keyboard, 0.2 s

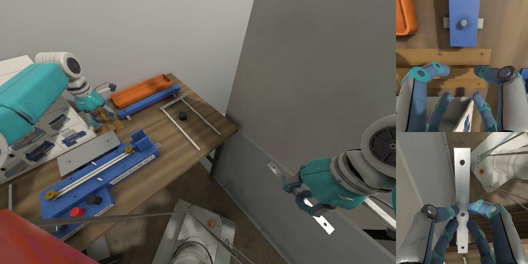R 233 328 62, 1 100 0, -96 1 27, 20, tips 0 -14 122, 19 0 123, 0 19 123, -16 0 123. L -381 408 355, -1 100 -2, 100 1 -8, 49, tips 0 31 123, 32 0 123, 0 -31 123, -32 0 123. Base. Head 20 55. Camera 454, 0 82 57, 100 0 0

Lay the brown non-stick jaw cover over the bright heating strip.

R> x15 L> a7 f4 w10
